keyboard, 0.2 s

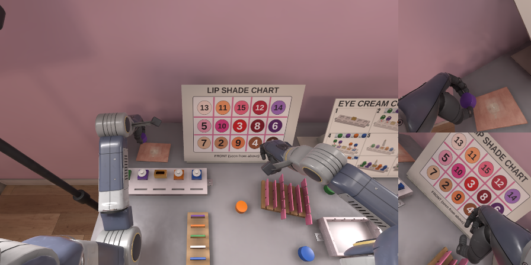R 227 565 295, -1 100 0, -20 0 98, 9, tips 17 30 106, 18 64 108, 7 43 74, -10 40 66, -21 39 60. L -223 570 414, -1 100 0, 16 1 -99, 30, tips 15 -25 124, 24 -70 125, 6 -70 125, -10 -43 56, -22 -42 51. Base. Head 0 53. Camera 662, 0 80 60, 100 0 0

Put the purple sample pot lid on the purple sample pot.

L> d5 r1 s46 e4 x15
